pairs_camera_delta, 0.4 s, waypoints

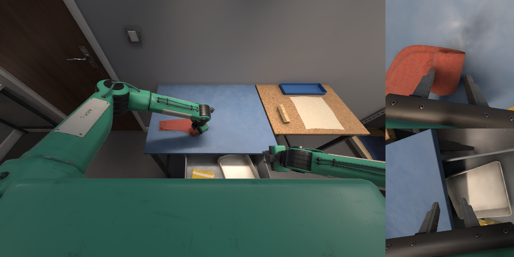R 380 148 668, -1 17 99, 1 99 -17, 39. L 26 8 811, -11 39 91, 56 78 -26, 55. Base. Head 0 57. Camera 908, 0 -54 -84

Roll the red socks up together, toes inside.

R: position x=+0 y=+1 z=+0 rotation rx=+0.0 ry=-0.1 rz=+0.0 | L: position x=-2 y=+8 z=+17 rotation rx=-0.2 ry=-0.1 rz=+0.0 grip=-29 | base forward=+0 left=+0 turn_left=+0.0
